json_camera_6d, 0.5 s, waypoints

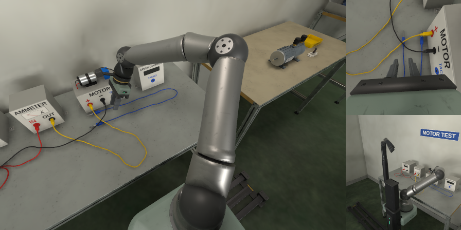R -258 -45 730, -40 75 52, -52 -66 54, 28. Base. Camera 1474, 0 -63 -78
{"arm": {"position": [-0.258, -0.045, 0.730], "rotation": [-0.750, 0.057, -0.659, -0.524, -0.659, 0.539], "gripper": 0.028}, "base": [0.000, 0.000, 0.000]}

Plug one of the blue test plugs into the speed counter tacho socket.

{"arm": {"position": [-0.258, -0.045, 0.730], "rotation": [-0.751, 0.058, -0.658, -0.524, -0.659, 0.539], "gripper": 0.028}, "base": [0.000, -0.008, 0.000]}
